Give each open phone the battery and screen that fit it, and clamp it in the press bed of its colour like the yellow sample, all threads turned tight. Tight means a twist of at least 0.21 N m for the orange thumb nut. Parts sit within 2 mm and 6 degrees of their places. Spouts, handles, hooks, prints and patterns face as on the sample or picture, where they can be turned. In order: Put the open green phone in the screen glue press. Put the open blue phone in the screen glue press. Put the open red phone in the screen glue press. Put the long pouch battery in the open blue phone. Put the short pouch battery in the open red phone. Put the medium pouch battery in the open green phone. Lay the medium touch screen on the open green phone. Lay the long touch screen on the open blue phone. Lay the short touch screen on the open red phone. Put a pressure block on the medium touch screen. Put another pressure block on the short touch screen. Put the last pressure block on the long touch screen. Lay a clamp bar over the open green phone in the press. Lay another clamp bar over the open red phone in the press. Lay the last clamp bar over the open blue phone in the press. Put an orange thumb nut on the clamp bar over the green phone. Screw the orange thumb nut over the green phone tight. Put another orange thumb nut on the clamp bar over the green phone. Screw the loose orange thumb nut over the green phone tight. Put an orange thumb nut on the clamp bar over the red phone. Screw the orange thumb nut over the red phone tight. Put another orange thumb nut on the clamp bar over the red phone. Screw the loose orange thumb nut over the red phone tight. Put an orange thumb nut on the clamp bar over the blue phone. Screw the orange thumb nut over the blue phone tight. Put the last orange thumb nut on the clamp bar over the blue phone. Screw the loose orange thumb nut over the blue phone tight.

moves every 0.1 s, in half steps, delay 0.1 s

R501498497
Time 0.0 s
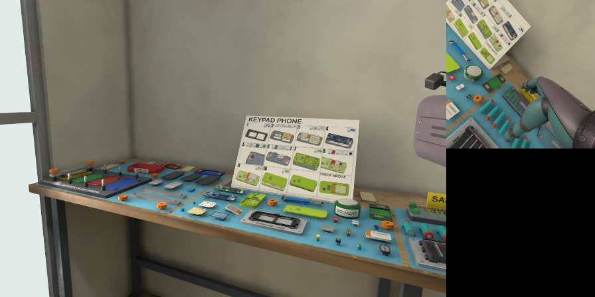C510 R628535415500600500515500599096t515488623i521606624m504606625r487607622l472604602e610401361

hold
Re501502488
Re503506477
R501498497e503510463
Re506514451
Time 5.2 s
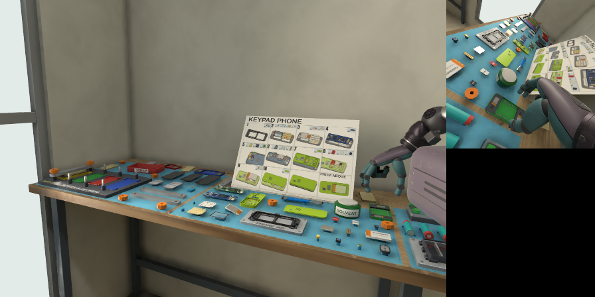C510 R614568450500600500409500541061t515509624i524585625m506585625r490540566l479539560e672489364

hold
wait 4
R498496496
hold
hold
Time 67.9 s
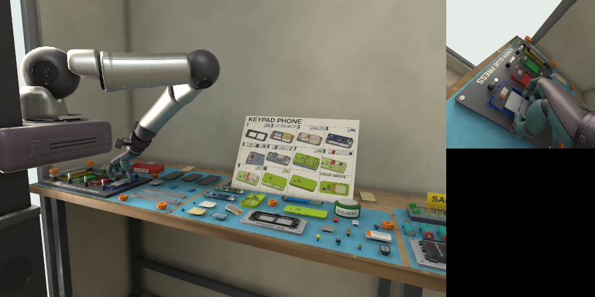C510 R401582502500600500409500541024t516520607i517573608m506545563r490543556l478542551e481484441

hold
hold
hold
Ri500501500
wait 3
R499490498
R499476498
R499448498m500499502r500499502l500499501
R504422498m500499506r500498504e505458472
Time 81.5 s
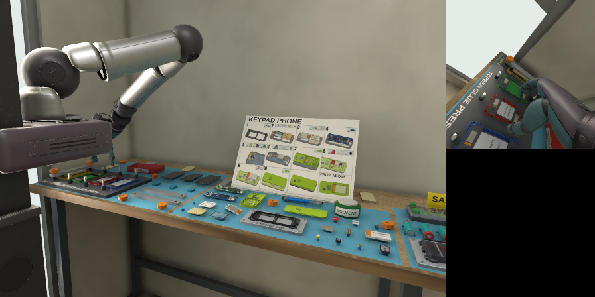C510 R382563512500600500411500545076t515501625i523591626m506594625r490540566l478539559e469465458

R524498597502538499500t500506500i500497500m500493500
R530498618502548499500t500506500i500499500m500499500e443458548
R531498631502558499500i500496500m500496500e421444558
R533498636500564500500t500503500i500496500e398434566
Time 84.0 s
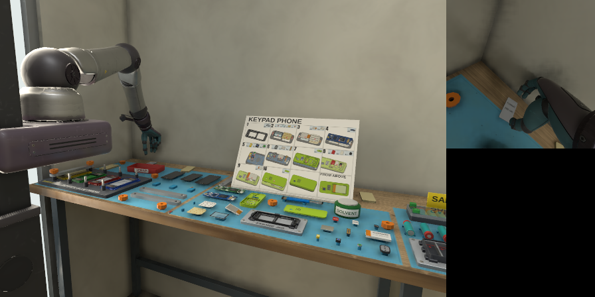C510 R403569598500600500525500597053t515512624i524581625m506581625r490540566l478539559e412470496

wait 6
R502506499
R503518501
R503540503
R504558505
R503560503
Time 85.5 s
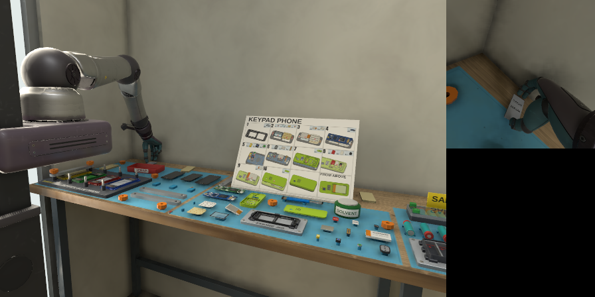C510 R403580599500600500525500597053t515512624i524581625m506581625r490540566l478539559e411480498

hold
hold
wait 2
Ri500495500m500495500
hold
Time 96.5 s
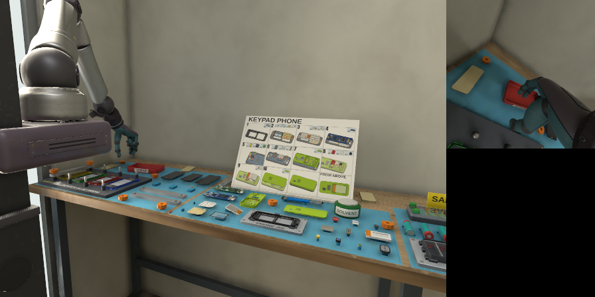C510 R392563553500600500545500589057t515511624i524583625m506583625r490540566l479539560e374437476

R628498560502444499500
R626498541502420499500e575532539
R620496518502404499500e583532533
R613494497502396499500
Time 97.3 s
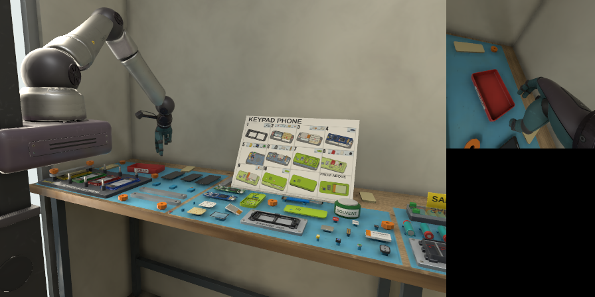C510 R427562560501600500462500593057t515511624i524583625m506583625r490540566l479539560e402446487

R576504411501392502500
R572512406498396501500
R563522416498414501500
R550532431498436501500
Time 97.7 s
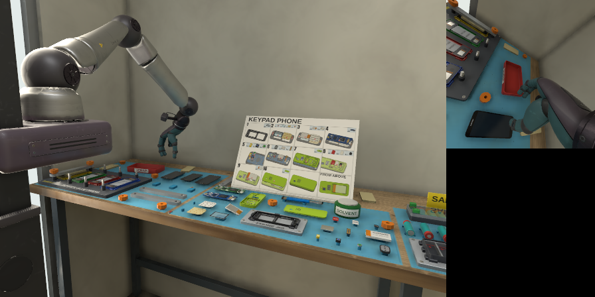C510 R438563547501600501419500558057t515511624i524583625m506583625r490540566l479539560e416451488

R534534454498460501500
R518530472
hold
hold
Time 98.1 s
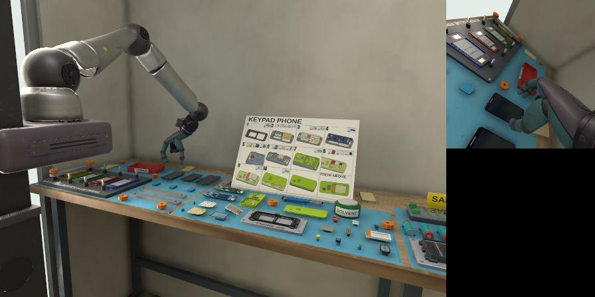C510 R444568540500600500408500539057t515511624i524583625m506583625r490540566l479539560e422457489

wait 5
R500500500
hold
hold
hold
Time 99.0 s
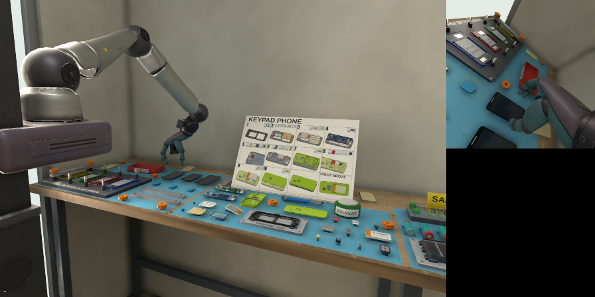C510 R444569540500600500408500538057t515511624i524583625m506583625r490540566l479539560e423458489

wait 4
R500508496
R500520496
R498542496
R499556498
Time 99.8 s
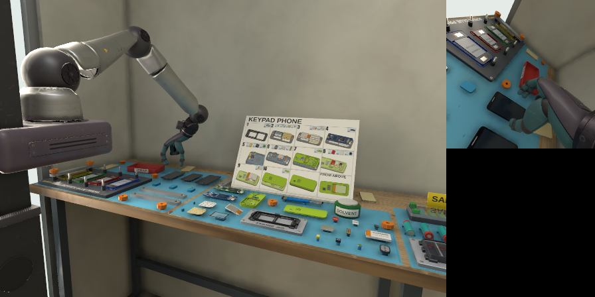C510 R444571540500600500408500538057t515511624i524583625m506583625r490540566l479539560e423459490

R499560498
R501552497
R501538497
R501524497
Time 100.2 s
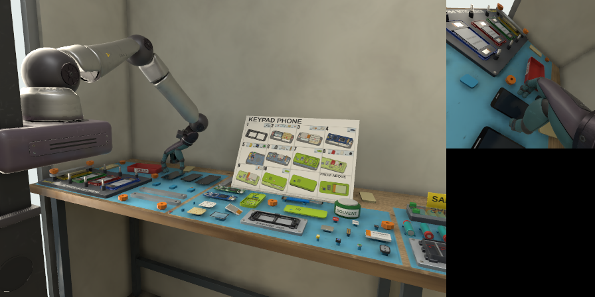C510 R444580540500600500408500538057t515511624i524583625m506583625r490540566l479539560e425465491

R499514498
R499506498
hold
hold
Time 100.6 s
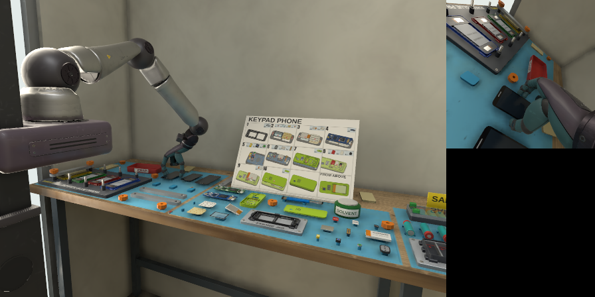C510 R443582540500600500408500538057t515511624i524583625m506583625r490540566l479539560e425467492

hold
Rt500505500i500495500m500495500
hold
Rt500505500i500495500m500495500
Rt500502500i500499500m500499500
Rt501506500i500498500m500498500r500500498l500500498
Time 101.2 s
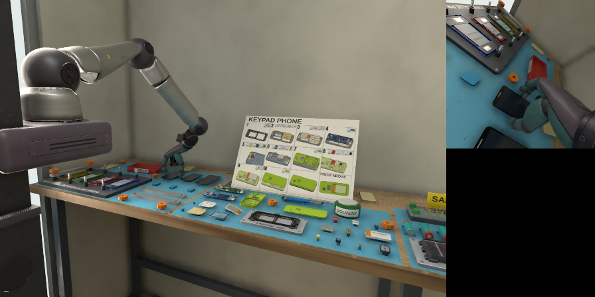C510 R443582540500600500408500538051t515513624i524579626m506579625r490540566l479539560e425467492

Rt501507500r500500497
Ri500497499m500497499r500500497l501500497
Rt500507499m500496499r500500497
Ri500496500r500500497l501500498
Rl500500498
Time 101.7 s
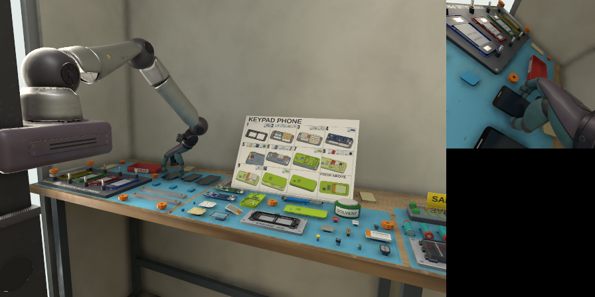C510 R443582540500600500408500538050t515514624i524579625m506579625r490540562l479539556e425467492

R501494497
R501488497r500501498l500501499
R501478497
R499466498
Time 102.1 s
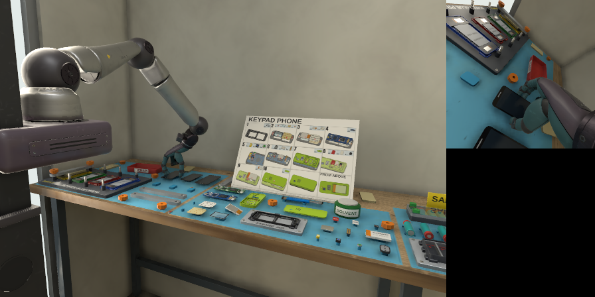C510 R444582540500600500408500538050t515514624i524579626m506579625r490540560l479540554e425467492

R494446496r500501499l500501499
R486422493
R462410489
R432410480e452408471
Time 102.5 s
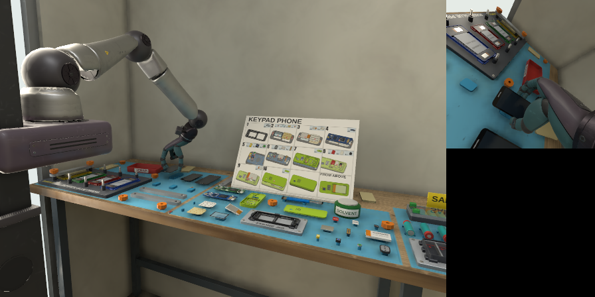C510 R442573540500600500408500538050t515514624i524579626m506579625r490541559l478541553e423462491

R400430473e438410471
R377454466
R363476464501502502500
R358490463
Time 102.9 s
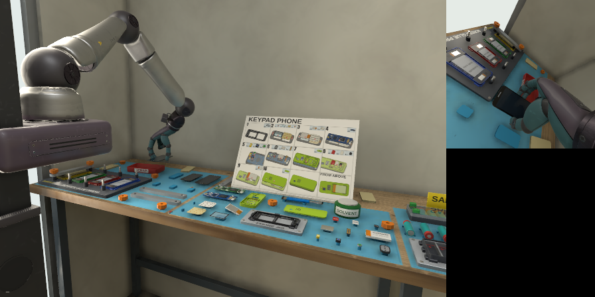C510 R428563536500600500408500538050t515514624i524579626m506579625r490541559l479541553e415448487

R357496462
R357498462500502500500
R357498462
R357498462
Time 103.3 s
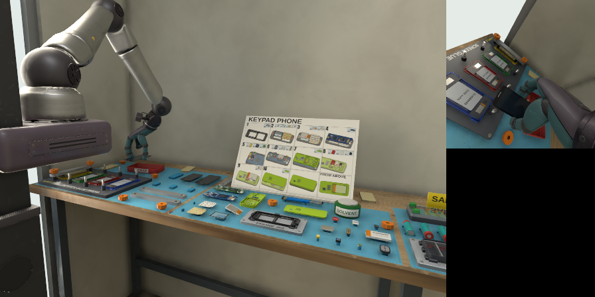C510 R406563531500600500408500540050t515514624i524579626m506579625r490541559l479541553e404440483

R357498462500502500500
R357498462
R357502462500502500500
R359510461
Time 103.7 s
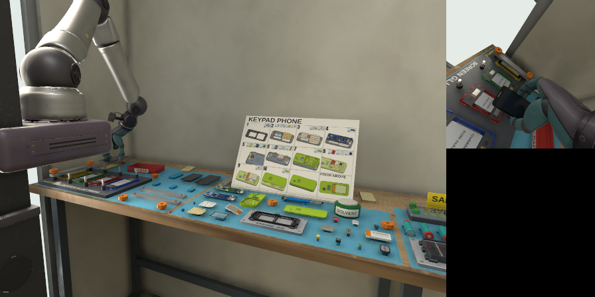C510 R384563526500600500409500540050t515514624i524579626m506579625r490541559l479541553e394435479

R376526464500502500500
R404542473
R439550482
R468546488
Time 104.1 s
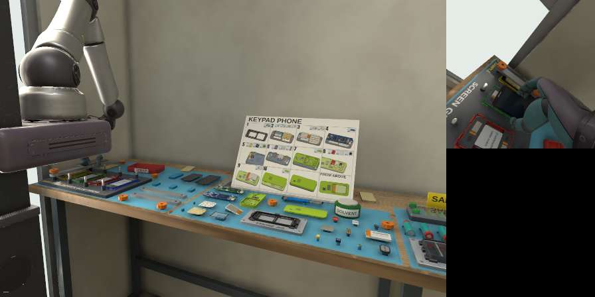C510 R365567521500600500409500541050t515514624i524579626m506579625r490541559l479541553e386434477

R487532495
hold
R499506498
hold
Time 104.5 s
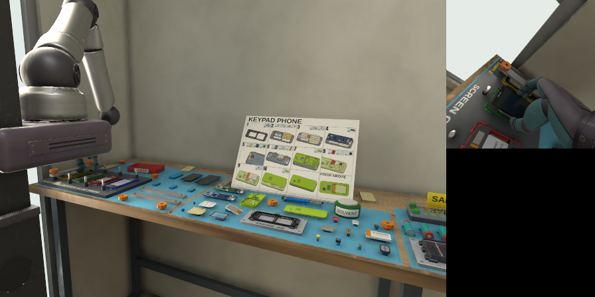C510 R362572520500600500409500541050t515514624i524579626m506579625r490541559l479541553e385438480

hold
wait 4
R501504497500502500500
R501510497
R501518497
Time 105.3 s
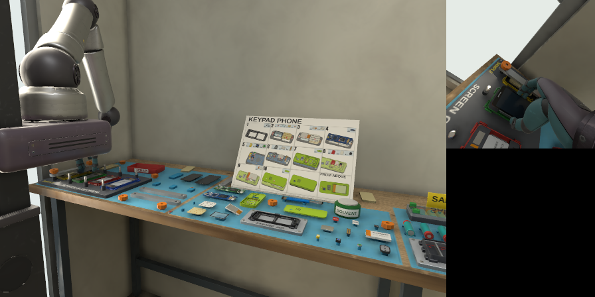C510 R362573520500600500409500542050t515514624i524579626m506579625r490541559l479541553e385439481

R501522497
R501524497
R501522497t501507500i499497500
R501518497
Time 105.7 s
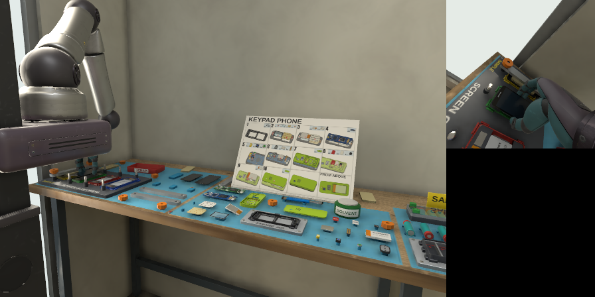C510 R363576520500600500409500542050t515514624i524579626m506579625r490541559l479541553e385441482

R502512499
R501508497
hold
hold
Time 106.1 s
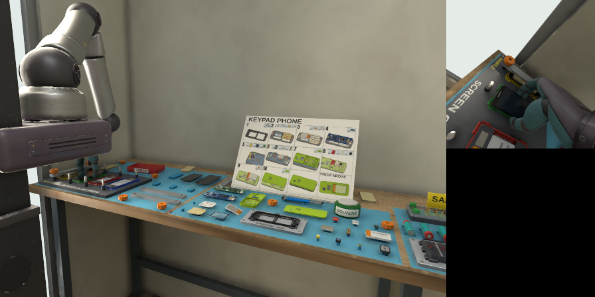C510 R363578520500600500409500542050t515514625i523579626m506579625r490541559l479541553e385443484

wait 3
Rt500505500m500498500
Rt500502500i500499500m500499500
Rt500499500i500501500m500501500
Rt500497500i500503500m500503500
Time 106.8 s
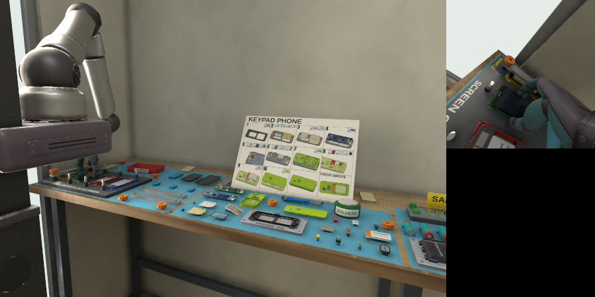C510 R363578520500600500409500542051t515513625i523580626m506579625r490541559l479541553e385443484

Ri500503500
Rm500502500
Rr500500501l500500501
R499494498r500498503l500498503
R499492498r500498503
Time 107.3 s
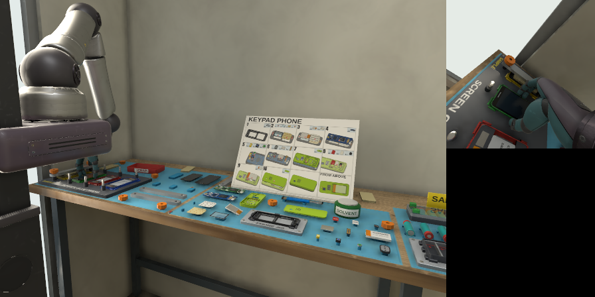C510 R363579520500600500409500542057t515511625i523583626m506583625r490541559l478541553e385443484

R501488497r500498503l501499503
R501486497r500500502l501499502
Rr500500502l500500502
Rr500500502l500500502
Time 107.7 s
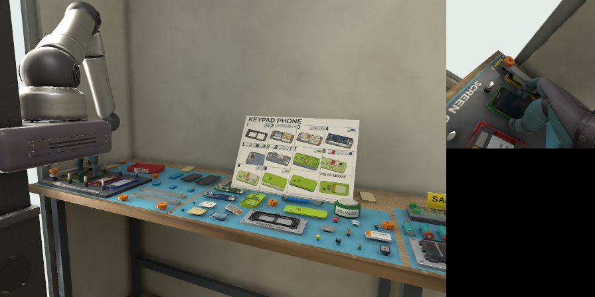C510 R363577520500600500409500542057t515510625i523583626m506583625r491539563l479539557e385442483

Rr500500502
Rr500501501
Rr500501501
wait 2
Rt500504500i500496500m500495500
hold
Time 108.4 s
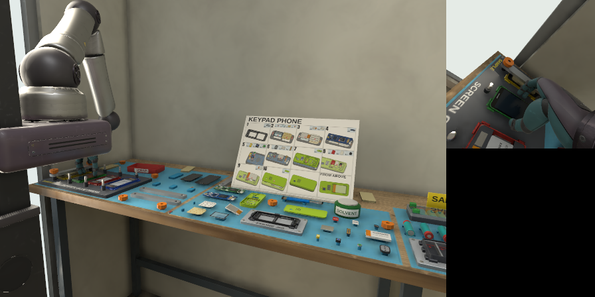C510 R362577520500600500409500542057t515510625i523583626m506583625r491540565l479539559e385442483

Rt500504500i500496500m500495500
Rt500504500i500495500m500496500
Rt500504500
Rt500502500i500498500
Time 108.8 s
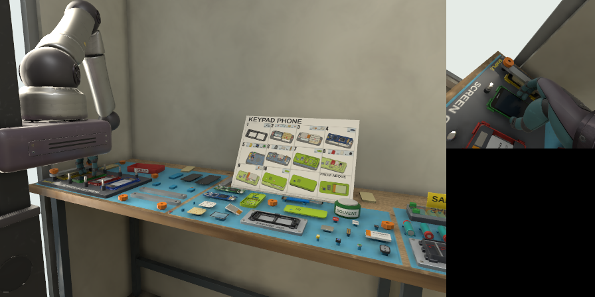C510 R362577520500600500409500542047t515515625i523578626m506577625r491540566l479539559e385442483

Rt500506499i500496499m500497499r499501498l500501499
Rt500501500i500500499m500501500r499500501l500500501
Rm500501500r500500501l500500501
R502502499
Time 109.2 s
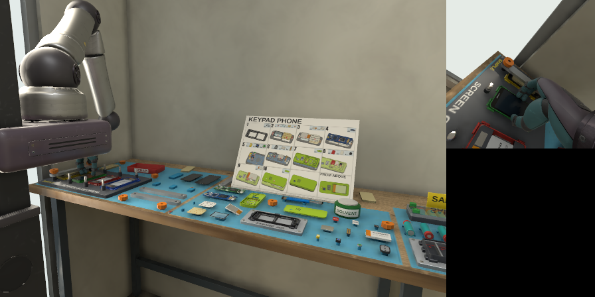C510 R362577520500600500409500542039t515520624i523573625m506574625r490540565l479539559e385442483

R502504499
R504506498
R504506498
hold
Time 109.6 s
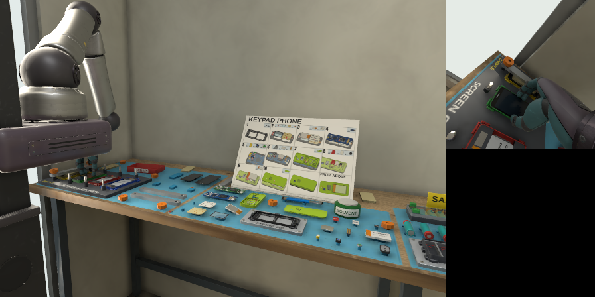C510 R363577520500600500409500542042t515518625i523575625m506575625r490540566l478539560e385442483

hold
R498502496
R498502495
R499502494
R502500495m500501501
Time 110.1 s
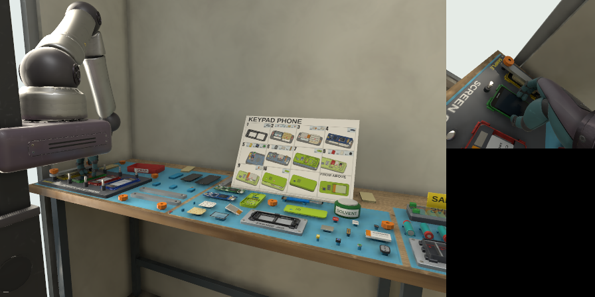C510 R363577521500600500409500542041t515518625i523575625m506575625r490540566l478539560e385443484

R502500499
hold
R501502497m500501501
R502500495
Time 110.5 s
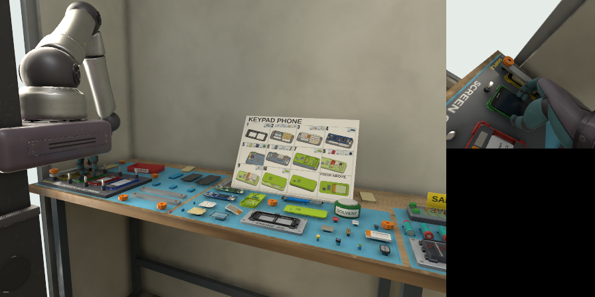C510 R363577521500600500409500542041t515518625i523575625m506575625r490540566l478539560e385443484

R502496495
R501494497m500502501
R501494497
hold
Rm500499500
